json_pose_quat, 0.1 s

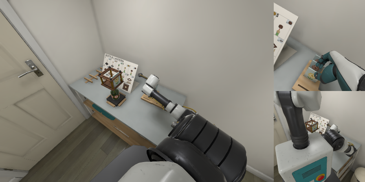R 446 -556 881, 23 -2 -97, 34 -94 10, 18, tips 15 30 125, 24 64 125, 6 64 126, -10 40 66, -21 39 59. Base. Head -41 46. Camera 61 -59 1476, 51 -45 -73, -66 -75 1
{"arm": {"position": [0.446, -0.556, 0.881], "rotation": [0.032, 0.978, 0.175, 0.113], "gripper": 0.018, "thumb": [0.015, 0.030, 0.125], "index": [0.024, 0.064, 0.125], "middle": [0.006, 0.064, 0.126], "ring": [-0.010, 0.040, 0.066], "little": [-0.021, 0.039, 0.059]}, "base": [0.000, 0.000, 0.000], "head": [-0.718, 0.802]}

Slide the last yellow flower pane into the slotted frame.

{"arm": {"position": [0.440, -0.566, 0.870], "rotation": [0.037, 0.982, 0.149, 0.108], "thumb": [0.015, 0.031, 0.125], "little": [-0.021, 0.040, 0.059]}}
